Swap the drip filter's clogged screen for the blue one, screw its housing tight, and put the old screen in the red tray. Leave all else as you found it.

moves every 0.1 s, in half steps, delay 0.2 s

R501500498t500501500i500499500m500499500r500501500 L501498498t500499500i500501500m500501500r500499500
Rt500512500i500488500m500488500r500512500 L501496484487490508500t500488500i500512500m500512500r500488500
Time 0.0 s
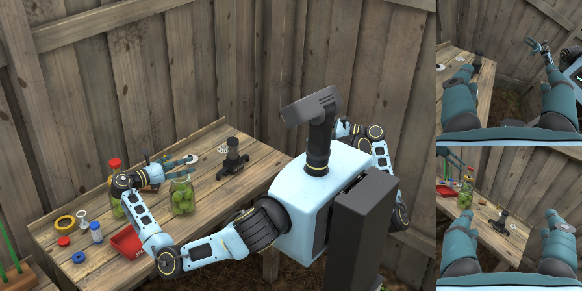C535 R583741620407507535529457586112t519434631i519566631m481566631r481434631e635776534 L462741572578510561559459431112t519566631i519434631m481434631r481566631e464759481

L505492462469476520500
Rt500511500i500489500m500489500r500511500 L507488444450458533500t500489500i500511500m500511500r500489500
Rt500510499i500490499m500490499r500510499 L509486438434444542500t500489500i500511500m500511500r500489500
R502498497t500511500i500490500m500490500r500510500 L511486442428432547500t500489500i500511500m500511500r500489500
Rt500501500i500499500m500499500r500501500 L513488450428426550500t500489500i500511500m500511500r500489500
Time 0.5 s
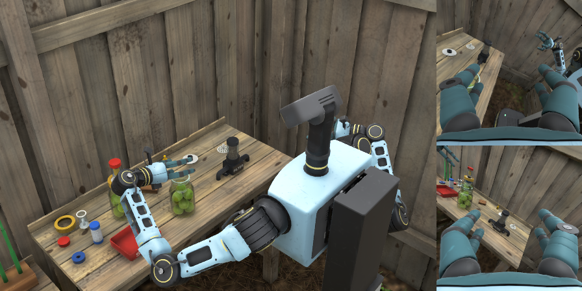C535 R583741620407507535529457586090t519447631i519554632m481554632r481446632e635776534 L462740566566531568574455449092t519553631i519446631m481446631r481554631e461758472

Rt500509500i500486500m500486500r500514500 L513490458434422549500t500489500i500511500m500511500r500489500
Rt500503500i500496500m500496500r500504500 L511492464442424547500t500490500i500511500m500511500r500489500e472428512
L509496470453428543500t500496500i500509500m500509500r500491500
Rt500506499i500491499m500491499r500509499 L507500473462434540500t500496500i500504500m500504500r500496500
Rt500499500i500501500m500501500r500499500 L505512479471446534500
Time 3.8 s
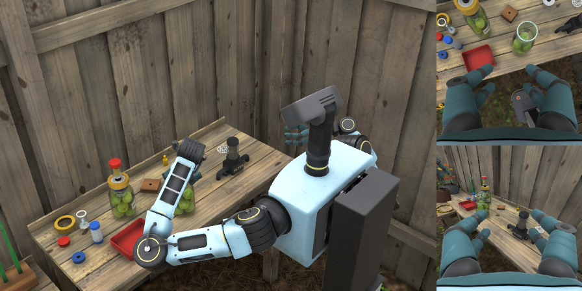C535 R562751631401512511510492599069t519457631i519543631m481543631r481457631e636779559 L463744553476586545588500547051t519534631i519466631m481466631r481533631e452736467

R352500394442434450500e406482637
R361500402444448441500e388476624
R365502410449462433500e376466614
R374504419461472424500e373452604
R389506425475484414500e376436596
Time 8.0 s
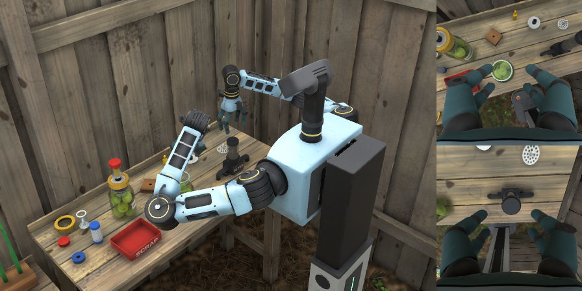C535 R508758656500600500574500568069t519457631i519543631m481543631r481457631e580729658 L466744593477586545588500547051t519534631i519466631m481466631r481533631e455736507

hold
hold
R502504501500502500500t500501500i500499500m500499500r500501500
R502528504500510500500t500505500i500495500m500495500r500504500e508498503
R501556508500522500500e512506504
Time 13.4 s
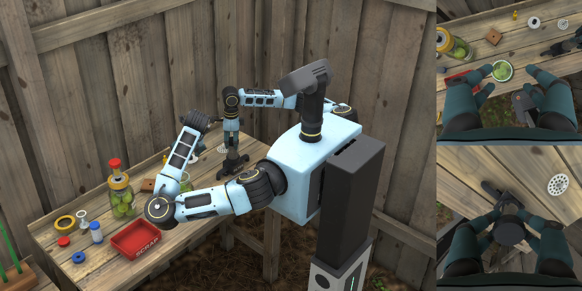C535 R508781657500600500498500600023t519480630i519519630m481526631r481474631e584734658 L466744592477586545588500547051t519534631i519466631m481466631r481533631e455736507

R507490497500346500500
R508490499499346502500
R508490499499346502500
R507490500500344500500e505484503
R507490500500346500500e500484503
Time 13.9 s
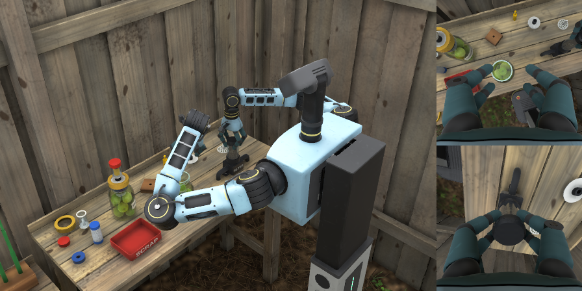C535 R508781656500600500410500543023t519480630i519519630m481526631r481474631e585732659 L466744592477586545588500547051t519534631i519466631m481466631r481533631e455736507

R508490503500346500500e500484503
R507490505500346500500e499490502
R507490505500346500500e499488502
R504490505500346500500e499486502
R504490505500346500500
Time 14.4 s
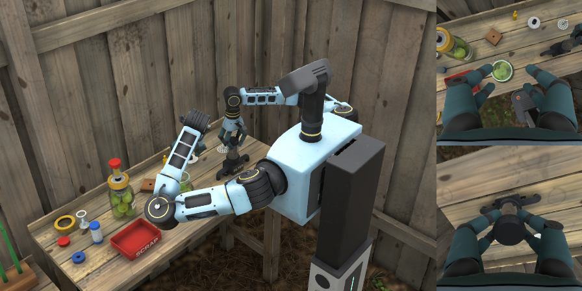C535 R509781656500600500421500439023t519480630i519520630m481526631r481474631e586730660 L466744592476586545588500547051t519534631i519466631m481466631r481533631e455736507

R502490504500344500500
R501490506502344501500
R499490504502346501500
R499490504502346501500
R498490503500346500500e491490499
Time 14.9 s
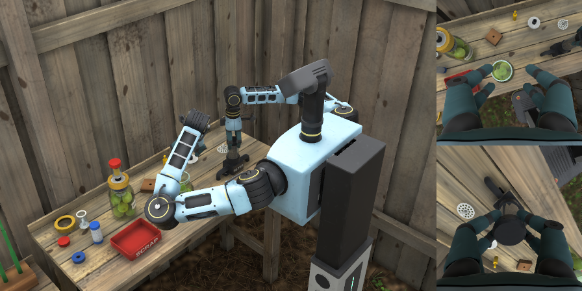C535 R509781657500600499519499402023t519480630i519520630m481526631r481474631e586729660 L466744592476586545588500547051t519534631i519466631m481466631r481533631e455736507

R499490502500354500500e493484500
R499490502502394501500e493488500
R500490500502440501500
hold
hold
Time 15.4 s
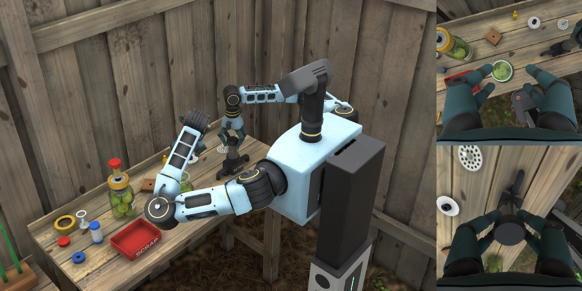C535 R509781658500600499594499465023t519480630i519519630m481526631r481474631e586727660 L466744593476586545588500547051t519534631i519466631m481466631r481533631e455736507

hold
hold
R502492497500504500500t500511496i500482493m500479493r500521493
R501494496t500501500i500499500m500501500r500499500
R502494494500504500500t500498500i500502500m500502500r500498500
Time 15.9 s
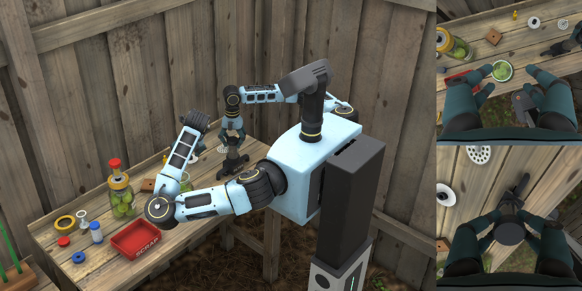C535 R509781658500600500597500476023t519480630i519519630m481526631r481474631e586727660 L466744592476586545588500547051t519534631i519466631m481466631r481533631e455736507

R500494493502508501500t500496500i500504500m500504500r500496500
R502496494502532501500t500488500i500512500m500510500r500490500
R502498494500560500500t499486500i500515500m500511500r500489500
R501500496500596500500i500515499m500506500r500495500
R501500498500622500500t500495501i500506500m500499500
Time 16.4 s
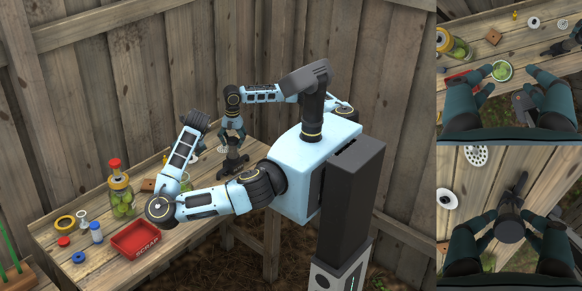C535 R509780658500600500594500466039t519472630i519528631m481533631r481467631e585727660 L466744592476586545588500547051t519534631i519466631m481466631r481533631e455736507

R503500500500640500500t500500501i500501500m500497500r500502500e498504499
R503500500500646500500m500498500
R503498500500650500500t500501500i500498500
R501498498500650500500
R501498498500650500500e494504498
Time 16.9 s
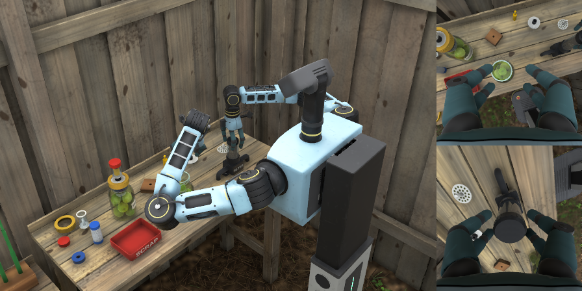C535 R509780657500600500542500409055t519465631i519536631m481535631r481464631e585728660 L466744592476586545588500547051t519534631i519466631m481466631r481533631e455736507

R501500498500650500500
R503500500500650500500
R503500500499650502500
R503498500499650502500e498506499
R503498500500650500500
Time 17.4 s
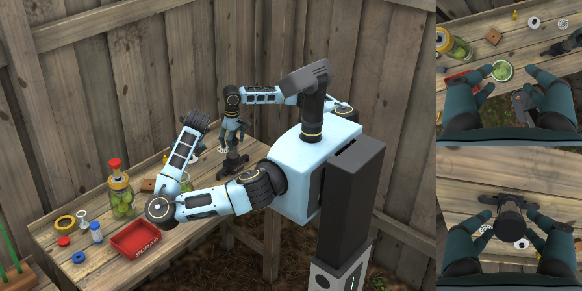C535 R509780657500600500432500427054t519465631i519535631m481535631r481465631e585730659 L466744592476586545588500547051t519534631i519466631m481466631r481533631e455736507

R501498498500650500500
R501500498500650500500
R501500498500650500500e497506498
R504500498500650500500
R503498500500650500500
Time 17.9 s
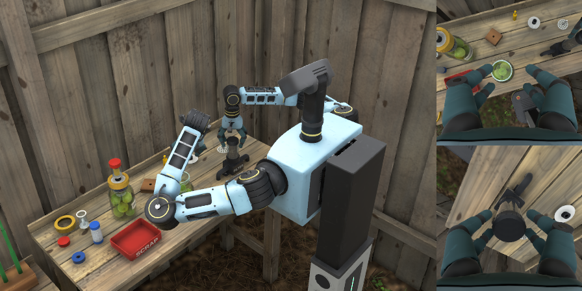C535 R509780657500600500403500525054t519465631i519535631m481535631r481465631e585732659 L466744592476586545588500547051t519534631i519466631m481466631r481533631e455736507

R501498498500650500500
R501498498500648500500
R501498498500642500500e501506498
R501498498502602501500
R503500500502556501500
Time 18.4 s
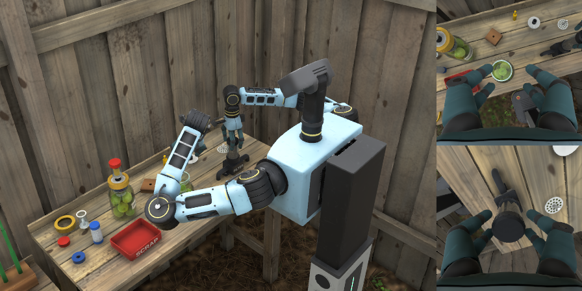C535 R508780657500600500475501597054t519465631i519535631m481535631r481465631e585734659 L466744592476586545588500547051t519534631i519466631m481466631r481533631e455736507

hold
R504500498500506500500
R502498497
hold
R501498498
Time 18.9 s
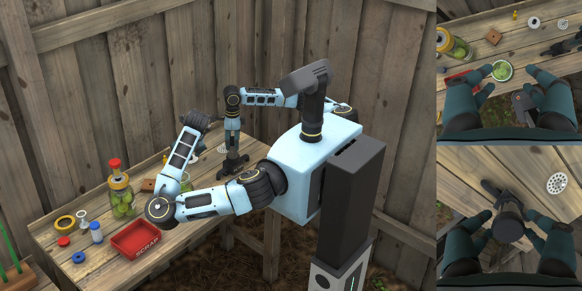C535 R509780658500600500509500600054t519465631i519535631m481535631r481465631e585734659 L466744592476586545588500547051t519534631i519466631m481466631r481533631e455736507

Rt500505500i500495500m500495500r500505500
R503498500500498500500
Rt500505500i500495500m500495500r500505500
R501498498500496500500t500505500i500495500m500495500r500505500
R501500498500496500500t500505500i500495500m500495500r500505500
R501500498500494500500t500505500m500495500r500505500
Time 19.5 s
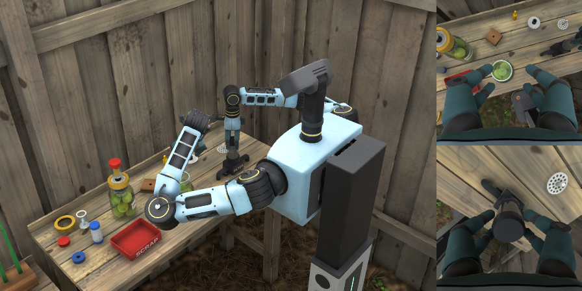C535 R509780657500600500509500600044t519470631i519531631m481531631r481469631e585734659 L466744592476586545588500547051t519534631i519466631m481466631r481533631e455736507

R503500500500484500500t500502500i500496500m500495500r500505500
R503498500500464500500t500499500i500496500m500495500r500505500
R503496500500432500500t500499500i500496500m500499500r500501500
R503496500500396500500t500505499i500494499m500494499r500507499
R503496500500368500500t500517495i500480493m500479493r500522492
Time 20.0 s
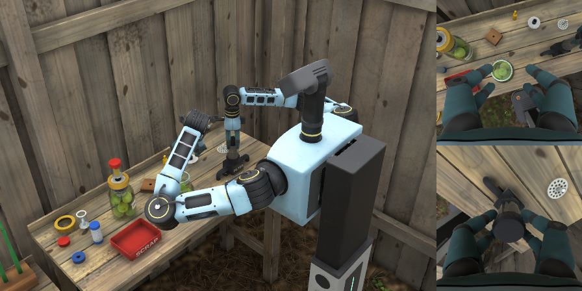C535 R509780657500600500495500600036t519473631i519526631m481525631r481474631e585734659 L466744592476586545588500547051t519534631i519466631m481466631r481533631e455736507

R501496498499354502500t500526490i500466485m500466484r500536483e500486503
R501494498499348502500t500527488i500462480m500462480r500539479
R503492500499346502500i500463481r500537481
R503492500500344500500t499525490i500463481
R501492498500344500500t499524490
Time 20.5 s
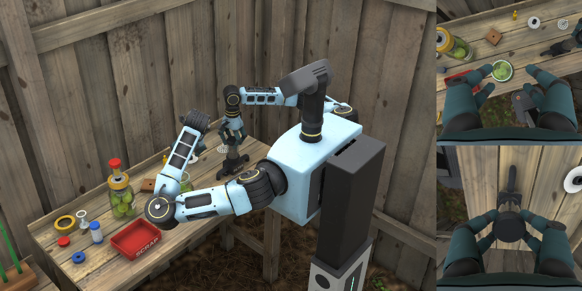C535 R509780657500600500422500563031t520477630i519524631m481523631r481477631e585732659 L466744592476586545588500547051t519534631i519466631m481466631r481533631e455736507

R503490500500346500500e499484502
R503490500500346500500
R503490500500346500500
R503492500500344500500
R503492500500344500500
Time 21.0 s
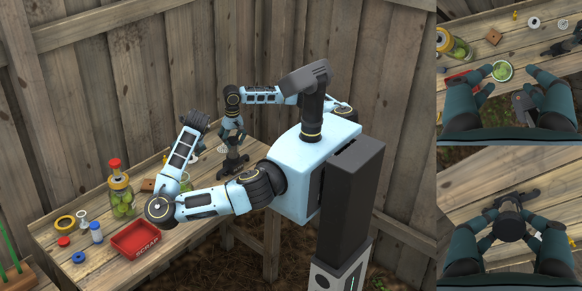C535 R508780657500600500414500449031t520477630i519524631m481523631r481477630e585730660 L466744592476586545588500547051t519534631i519466631m481466631r481533631e455736507

R503492500500346500500
R503492500500346500500e497486500
R503492500502346501500
R504492501502346501500
R504492501502346501500
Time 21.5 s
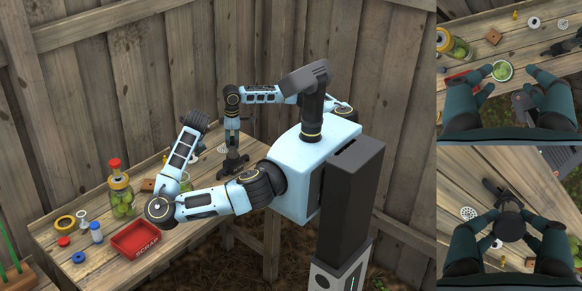C535 R508780657500600499495499400031t520477630i519524631m481523631r481477630e585729660 L466744592476586545588500547051t519534631i519466631m481466631r481533631e455736507

R504492501500344500500
R504492501500344500500
R504492501502372501500e497490500
R503492502502418501500
hold
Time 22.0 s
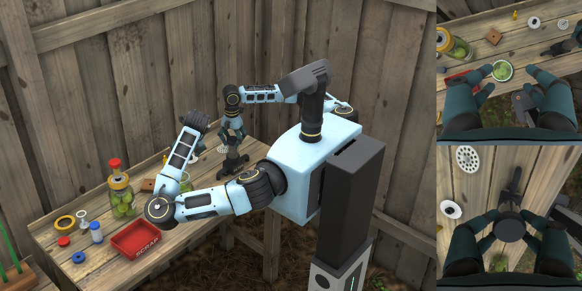C535 R508780657500600499587499451030t520477630i519524631m481523631r481477631e585728660 L466744592477586545588500547051t519534631i519466631m481466631r481533631e455736507

R503492502
Ri501462480m501463480r501536481
hold
Rt499518494i501470487m501471487r501529488
R503494502t500506498i500489497m500490497r500510497
R503496502500504500500t500499500i500501500m500501500r500499500
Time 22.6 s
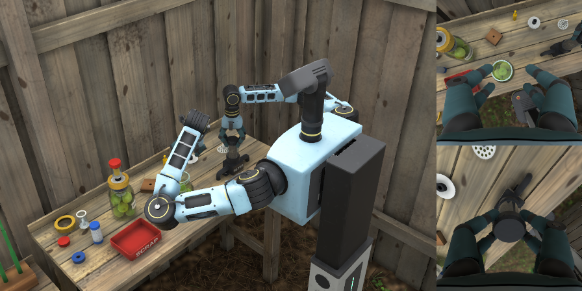C535 R508780657500600500599500485031t520477630i519524631m481523631r481477631e585727660 L466744592477586545588500547051t519534631i519466631m481466631r481533631e455736507

R502498501500506500500t500497500i500503500m500503500r500497500
R502500501500510500500t500496500i500505500m500505500r500496500
R503500500502532501500t499490500i500510500m500511500r500489500
R503500500500560500500t499491501m500512500r500488500
R503500500500596500500i500506500m500508500r500492500
R503500500500624500500m500502500r500498500
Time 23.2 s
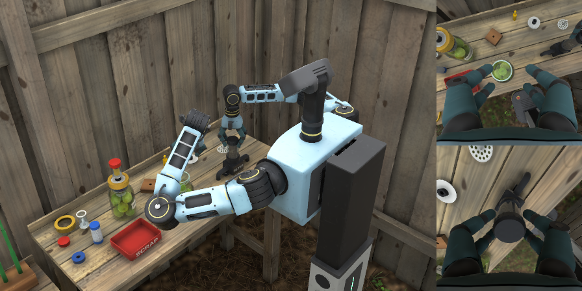C535 R509780657500600500597500475046t519469630i519531631m481531631r481469631e585727660 L466744592476586545588500547051t519534631i519466631m481466631r481533631e455736507

R502500497500642500500e496502499
R501498498500650500500
R501498498500652500500
R503498500500654500500
R503500500500654500500
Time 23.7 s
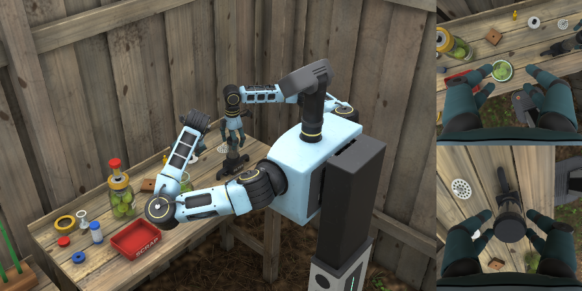C535 R509780657500600500540500408054t519465631i519535631m481536631r481465631e585728660 L466744592476586545588500547051t519534631i519466631m481466631r481533631e455736507

R503500500500652500500e498504499
R502500497500652500500
R501498498500652500500
R501498498500654500500
R503498500500654500500
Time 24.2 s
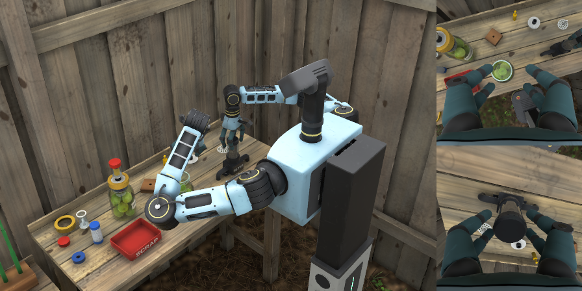C535 R509780657500600500446500416054t519465631i519535631m481535631r481465631e585729660 L466744592476586545588500547051t519534631i519466631m481466631r481533631e455736507

R503500500500654500500e501506498
R501498498499652502500
R501500498499652502500
R501498498500652500500
R503498500500654500500e497508498
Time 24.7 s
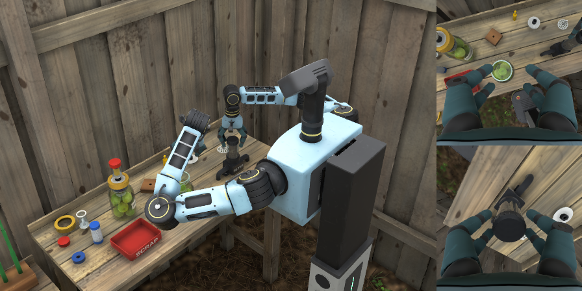C535 R509780657500600500400500510054t519465631i519535631m481535631r481465631e585731659 L466744592476586545588500547051t519534631i519466631m481466631r481533631e455736507

R503498500500654500500
R502500497500652500500
R502500497500644500500
R501498498500604500500
R503498500500558500500e500498500
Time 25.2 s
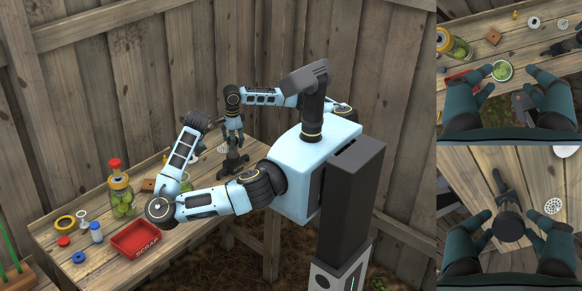C535 R509780657500600500473500596054t519465631i519535631m481535631r481465631e585733659 L466744592476586545588500547051t519534631i519466631m481466631r481533631e455736507

hold
hold
hold
hold
R501500498t500505500i500495500m500495500r500505500
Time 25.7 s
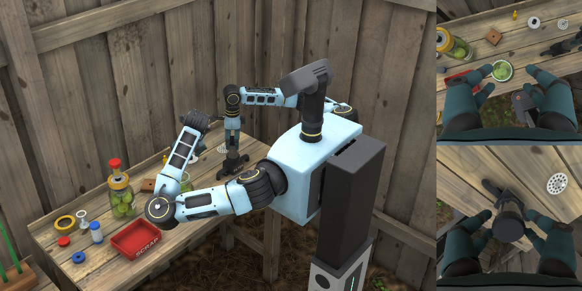C535 R509780657500600500508500600054t519465631i519535631m481535631r481465631e585734659 L466744592476586545588500547051t519534631i519466631m481466631r481533631e455736507

R501500498502498501500
R501500498502496501500t500505500i500495500m500495500r500505500
R501498498500496500500t500505500i500495500m500495500r500505500
R501498498500496500500t500505500i500495500m500495500r500505500
R501498498500492500500t500505500i500495500m500495500r500505500
R503498500500474500500t500505500i500495500m500495500r500505500
R503498500500450500500t500501500i500495500m500495500r500502500
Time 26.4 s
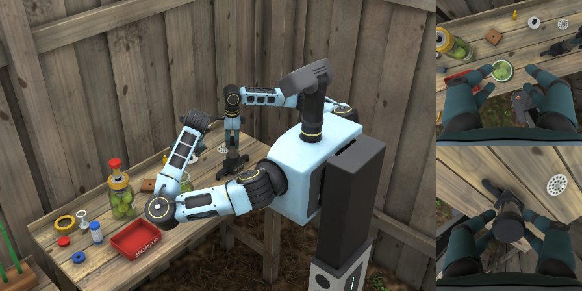C535 R509780657500600500506500600042t519471631i519529631m481530631r481471631e585734659 L466744592476586545588500547051t519534631i519466631m481466631r481533631e455736507

R503496500500414500500t500501500i500499500m500498500
R503496500500380500500t500511496i500484495m500484495r500517495
R503496500500358500500t500522492i500470488m500470488r500532487
R503494500500350500500t499527488i500461480m500462480r500540479e500484503
R503494500500346500500r500538480
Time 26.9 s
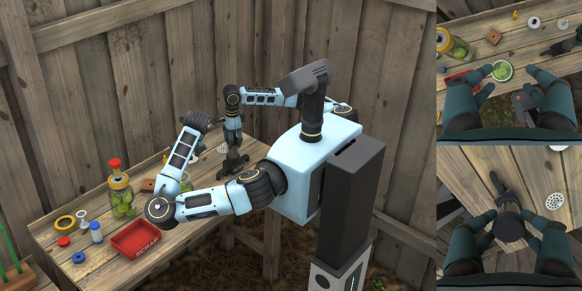C535 R508779657500600500464500593034t519475631i519525631m481525631r481474631e585733659 L466744592476586545588500547051t519534631i519466631m481466631r481533631e455736507

R503492500500346500500r500537481
R503492500500346500500t499524490
R503490500500346500500
R503490500500344500500
R503490500500344500500e494486501
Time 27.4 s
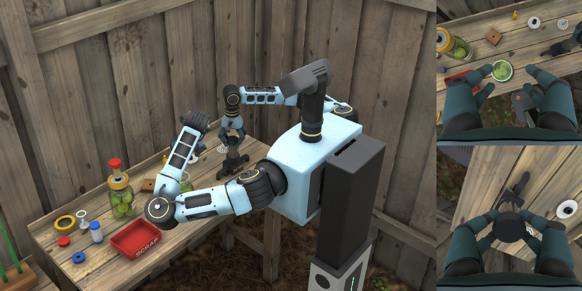C535 R508780657500600500403500523030t520477630i519523631m481523631r481476631e585731659 L466744592476586545588500547051t519534631i519466631m481466631r481533631e455736507

R503490500500346500500e499484502
R503490500500346500500e494484501
R503492500500346500500e497488500
R503492500500344500500
R503490500500344500500
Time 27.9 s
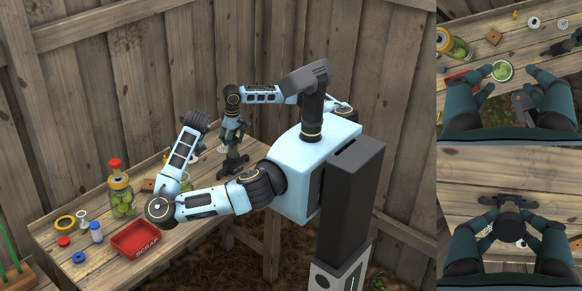C535 R508779657500600500445500417029t520478630i519524631m481523631r481476631e585729660 L466744592476586545588500547051t519534631i519466631m481466631r481533631e455736507

R503490500502346501500
R503490500502346501500
R503492500502346501500e497490500
R503492500502344501500e494486501
R503492500500352500500
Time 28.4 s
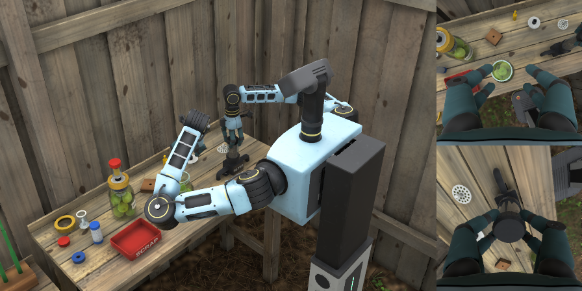C535 R509779657500600499549500413029t520478630i519523631m481523631r481476631e585728660 L466744592476586545588500547051t519534631i519466631m481466631r481533631e455736507

R503492500500394500500
R503492500500442500500
hold
hold
hold
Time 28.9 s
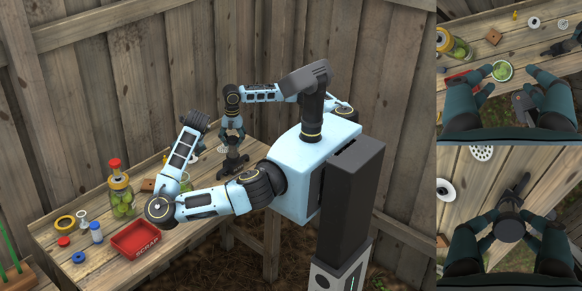C535 R509779657501600500599499483029t520478630i519523631m481523631r481476631e585727660 L466744592476586545588500547051t519534631i519466631m481466631r481533631e455736507

hold
R503494500502502501500t499512496i501480493m501480493r501520493
R503496500t500501500i500499500m500501500r500499500
R503498500502504501500t500498500i500502500m500502500r500498500
R503498500500510500500t500496500i500504500m500504500r500496500
R503500500500532500500t499490500i500509500m500510500r500491500
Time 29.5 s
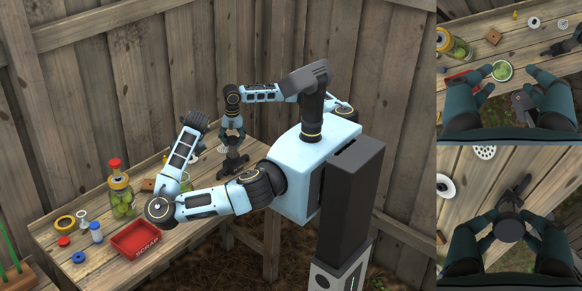C535 R509779657500600500599500486031t520477630i519524631m481524631r481475631e585727660 L466744592476586545588500547051t519534631i519466631m481466631r481533631e455736507

R503500500500560500500t499489500i500510500m500511500r500490500
R501500498500596500500i500508500r500493500
R501500498500624500500t499497501i500503500m500503500r500497500
R501500498500642500500e498500499
R501500498500650500500
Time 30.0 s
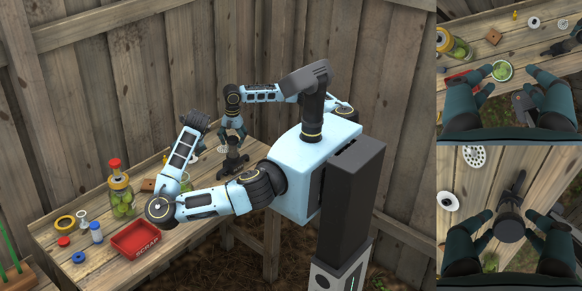C535 R509779657500600500591500458053t519465630i519534631m481535631r481465631e585727660 L466744592476586545588500547051t519534631i519466631m481466631r481533631e455736507

R503498500500652500500
R503500500500654500500
R503498500500654500500
R501498498500654500500
R501498498500652500500e498504499
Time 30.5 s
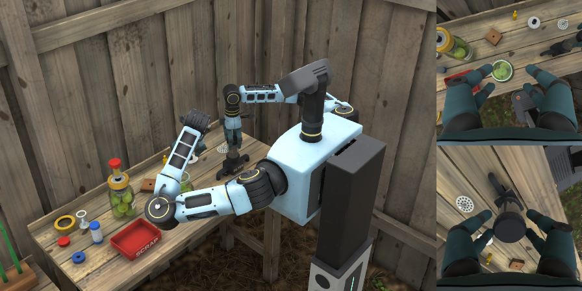C535 R509779657500600500520500402054t518465631i519535631m481535631r481465631e585728660 L466744592476586545588500547051t519534631i519466631m481466631r481533631e455736507

R501500498500652500500
R503500500500652500500
R503498500500654500500
R503498500500654500500
R501498498500654500500e497506498
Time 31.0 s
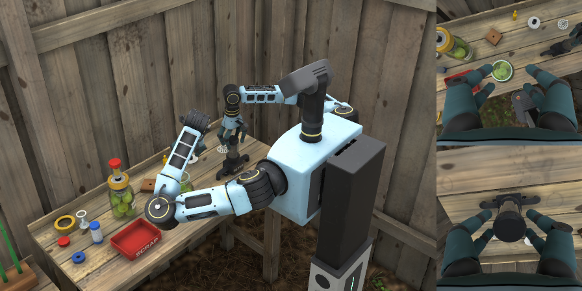C535 R508779657500600500422500437054t518465631i519535631m481535631r481465631e585730659 L466744592476586545588500547051t519534631i519466631m481466631r481533631e455736507

R502500497500652500500
R502500497500652500500
R502498497500652500500
R501498498502654501500e501506498
R503500500502654501500
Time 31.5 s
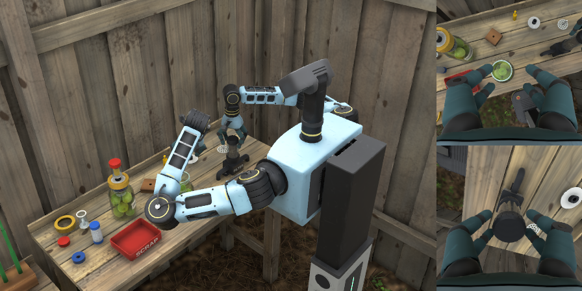C535 R509779657500600500409500541054t518465631i519535631m481535631r481465631e585732659 L466744592476586545588500547051t519534631i519466631m481466631r481533631e455736507

R503500500502646501500
R503498500500604500500
R501498498500558500500
hold
hold
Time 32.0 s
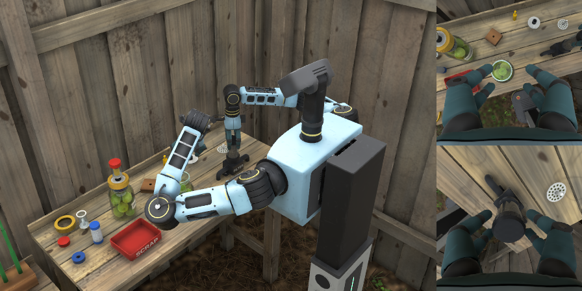C535 R509779657500600500492500600054t518465631i519535631m481535631r481465631e585734659 L466744592476586545588500547051t519534631i519466631m481466631r481533631e455736507

hold
hold
R503498500500498500500t500505500i500495500m500495500r500505500
hold
R503498500500496500500t500505500i500495500m500495500r500505500
R501500498500496500500t500506500i500495500m500495500r500505500
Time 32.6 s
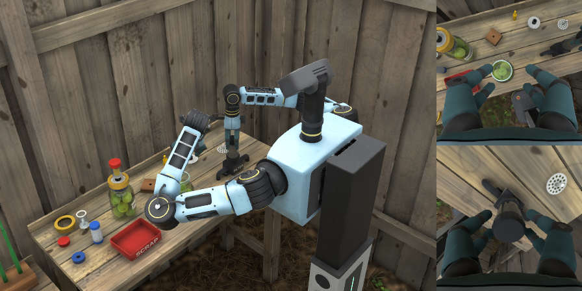C535 R509779657500600500508500600052t518466631i519534631m481535631r481465631e585734659 L466744592476586545588500547051t519534631i519466631m481466631r481533631e455736507

R501500498500496500500t500506500i500495500m500495500r500505500
R501500498500492500500t500506500i500495500m500495500r500505500
R503498500500474500500t500501500i500495500m500495500r500505500
R503496500500450500500i500495500m500495500r500505500
R503496500500414500500t500506498i500493498m500493498r500506498
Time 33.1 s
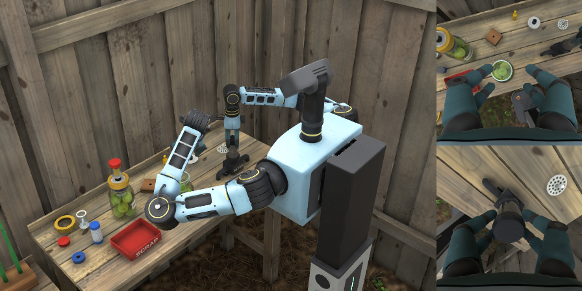C535 R509779657500600500505500600037t518474632i519527631m481527631r481473631e585734659 L466744592476586545588500547051t519534631i519466631m481466631r481533631e455736507

R503496500499380502500t500516495i500480493m500480493r500521493e500486503
R503496500499358502500t500523491i500470487m500470487r500531487
R503494500499350502500t500524490i500467485m500468485r500533485
R503492500502346501500t499526490i500465483m500465483r500535483
R503492500502346501500t499526489i500463481m500463481r500536481
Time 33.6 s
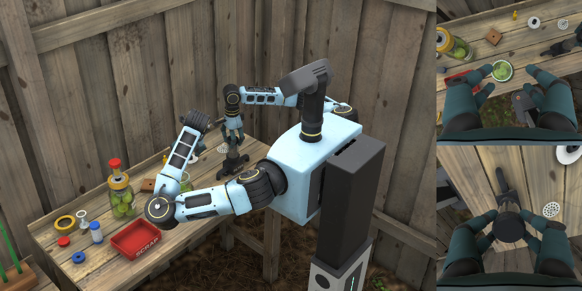C535 R509779657500600500445500584031t519476631i519524631m481524631r481476631e585732659 L466744592476586545588500547051t519534631i519466631m481466631r481533631e455736507

R503490500500346500500
R503490500500346500500e496484502
R503490500500344500500e496484502
R503490500500344500500e496482502
R503490500500344500500
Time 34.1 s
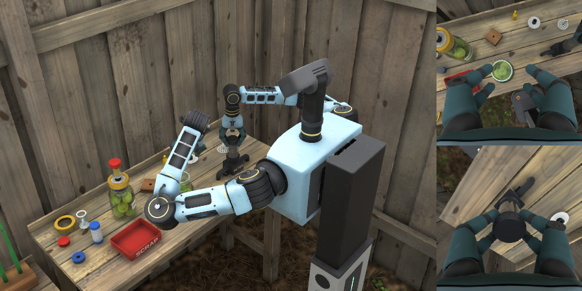C535 R509779657500600500401500490030t519477630i519524631m481523631r481477630e585731659 L466744592476586545588500547051t519534631i519466631m481466631r481533631e455736507

R503490500500346500500
R503490500500346500500
R503490500500346500500
R503490500502346501500
R503490500502344501500e497488500
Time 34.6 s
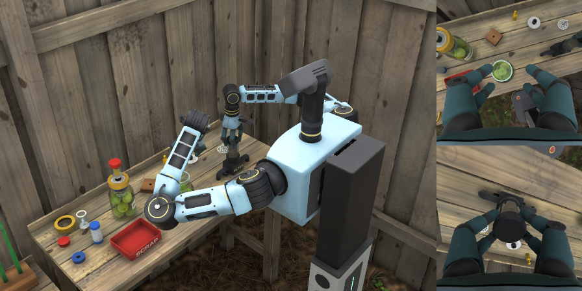C535 R508779657500600499465499406030t519477630i519524631m481524631r481477630e585729660 L466744592476586545588500547051t519534631i519466631m481466631r481533631e455736507

R503490500502344501500e497488500
R503490500500344500500e497486500
R503490500500346500500e497488500
R503490500500354500500
R503490500502394501500
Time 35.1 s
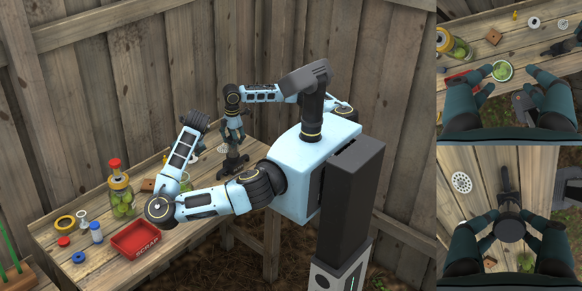C535 R508779657500600500559500420030t519477630i519524631m481524631r481477630e585727660 L466744592476586545588500547051t519534631i519466631m481466631r481533631e455736507

hold
hold
R501502498500494500500t499522492i501466483m501466484r501532485
Rt499517495i501473489m501473489r501525490
Ri501473489m501473489r501525490
